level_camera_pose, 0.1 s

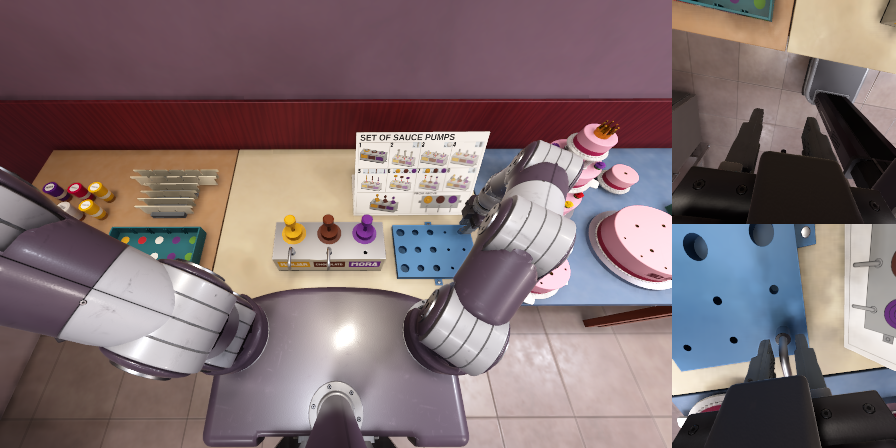R 442 817 423, 0 100 -1, 0 1 100, 25. L -415 560 134, 1 100 0, 100 -1 1, 45. Base. Head 0 62. Camera 880, 0 88 47, 100 0 0
R610704356500600499500501600025 L396640283501600500600499501045 B500500500 E500500

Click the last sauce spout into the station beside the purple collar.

R610706356500600499500501600025
